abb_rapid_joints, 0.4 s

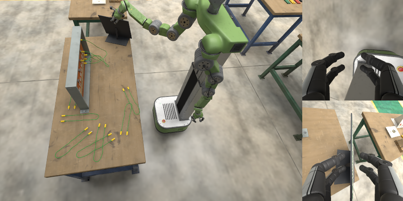R joints 37 25 44 43 150 87 -139, 623 -634 1116, 45 -45 -77, -31 -89 33, 34, tips 18 -25 146, 18 25 147, -18 25 147, -18 -26 146. L joints -17 -45 27 20 0 -22 -153, -147 274 571, -27 11 -96, 96 1 -27, 40, tips 18 28 147, 18 -28 147, -18 -28 147, -18 28 147. Torso joints 820. Base. Camera 560 842 2112, -14 -48 -87, -99 15 8
T_ROB_R: MoveAbsJ [37.0,24.9,44.5,42.9,149.5,86.6,-139.2], vmax, fine, tool0;
T_ROB_R: g_MoveTo 34.4;
T_ROB_R: Set_thumb [18.5,-25.3,146.3];
T_ROB_R: Set_index [18.4,25.1,146.7];
T_ROB_R: Set_middle [-18.4,25.0,146.7];
T_ROB_R: Set_ring [-18.4,-25.7,146.2];
T_ROB_L: MoveAbsJ [-17.0,-45.3,26.7,20.2,0.2,-21.6,-153.0], vmax, fine, tool0;
T_ROB_L: g_MoveTo 39.9;
T_ROB_L: Set_thumb [18.4,27.8,146.6];
T_ROB_L: Set_index [18.4,-28.0,146.6];
T_ROB_L: Set_middle [-18.4,-28.0,146.6];
T_ROB_L: Set_ring [-18.4,27.9,146.6];
Set_torso [820.2];
Set_base [0.0,0.0,0.0];

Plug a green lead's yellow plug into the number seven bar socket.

T_ROB_R: MoveAbsJ [35.1,26.4,49.1,42.7,145.3,94.6,-141.3], vmax, fine, tool0;
T_ROB_R: g_MoveTo 34.2;
T_ROB_R: Set_thumb [18.5,-25.2,146.2];
T_ROB_R: Set_index [18.4,25.8,146.2];
T_ROB_R: Set_middle [-18.4,24.4,146.6];
T_ROB_R: Set_ring [-18.4,-25.4,146.1];
T_ROB_L: MoveAbsJ [-16.9,-45.3,26.7,20.2,0.2,-21.7,-152.9], vmax, fine, tool0;
T_ROB_L: g_MoveTo 40.3;
T_ROB_L: Set_thumb [18.4,28.0,146.6];
T_ROB_L: Set_index [18.4,-28.4,146.2];
T_ROB_L: Set_middle [-18.4,-28.4,146.2];
T_ROB_L: Set_ring [-18.4,28.3,146.2];
Set_base [0.1,0.1,0.0];
